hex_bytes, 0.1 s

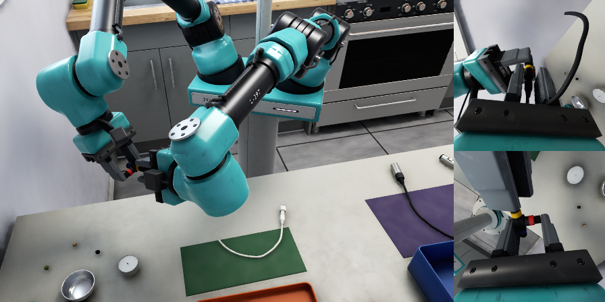R -215 480 513, 36 92 -15, -57 9 -81, 36. L -163 464 489, -73 37 57, 7 88 -47, 21. Camera 638, -2 65 76, 100 2 0

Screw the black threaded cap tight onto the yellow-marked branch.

7FF800800800800800FF87FA7FA8078097FBA68FFF
